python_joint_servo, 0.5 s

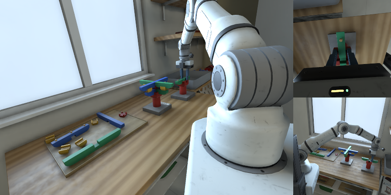R joints 74 55 62 0 62 38, 253 -670 135, 1 -1 -100, -92 38 -1, 30. Torso joints 481. Base. Camera 150 319 371, 36 -87 -35, -93 -35 -11
arm.servo_j([1.292, 0.952, 1.088, 0.005, 1.091, 0.668])
arm.gripper.move(0.030)
torso.move(0.481)
base.move(0.000, 0.000, 0.000)

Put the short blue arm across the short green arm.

arm.servo_j([1.281, 0.895, 1.097, 0.005, 1.140, 0.679])
arm.gripper.move(0.034)
